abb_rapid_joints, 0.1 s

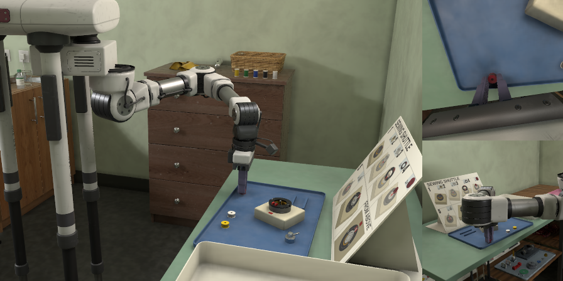R joints -47 95 94 124 87 84 118, 624 -103 24, -1 -1 -100, -25 -97 1, 19. Torso joints 572. Base. Camera 478 -1351 558, 4 95 -30, 100 -3 2
MoveAbsJ [-47.2,95.1,93.7,124.3,87.5,83.9,117.7], vmax, fine, tool0;
g_MoveTo 19.1;
Set_torso [572.5];
Set_base [0.0,0.0,0.0];

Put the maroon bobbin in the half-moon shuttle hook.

MoveAbsJ [-47.2,95.3,93.3,124.3,87.1,84.1,117.8], vmax, fine, tool0;
g_MoveTo 0.0;
